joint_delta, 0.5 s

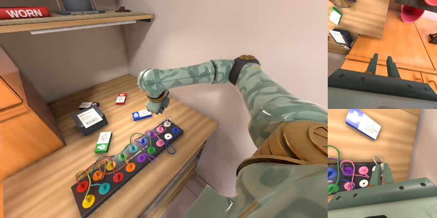R joints 101 59 -95 117 106 -118 -103, 498 -339 108, 21 -35 -91, 32 -86 40, 11. L joints 128 62 -85 123 127 -113 98, 485 267 322, 50 0 -87, 0 100 0, 26. Torso joints 251. Base. Head -42 41. Camera 166 -57 494, 56 -50 -66, -67 -74 0

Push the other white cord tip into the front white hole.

R544426432497738358386490 L501500500500501500500500 B500500500 E500500
